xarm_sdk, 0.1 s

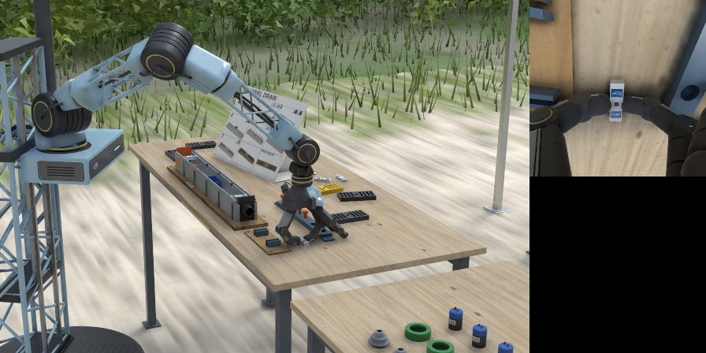R 792 -89 3, 1 1 -100, 80 60 1, 11, tips 0 -20 157, 30 124 158, 0 14 160, -30 123 158. Base. Camera 1033 -2410 925, -14 94 -30, 99 15 0
arm.set_servo_cartesian([792.2, -88.6, 2.9, 179.2, 0.1, 126.6])
arm.set_gripper_position(61)
arm.move_thumb(0.0, -20.1, 157.0)
arm.move_index(30.3, 123.8, 157.8)
arm.move_middle(0.0, 14.2, 159.6)
arm.move_ring(-30.3, 123.2, 158.4)
base.move(0.0, 0.0, 0.0)

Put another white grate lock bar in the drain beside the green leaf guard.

arm.set_servo_cartesian([792.2, -88.7, 1.8, 179.2, 0.1, 126.6])
arm.set_gripper_position(0)
arm.move_thumb(0.0, -17.0, 156.0)
arm.move_index(30.3, 125.5, 155.9)
arm.move_middle(0.0, 7.9, 156.5)
arm.move_ring(-30.3, 124.6, 156.9)
base.move(0.1, 0.0, 0.0)
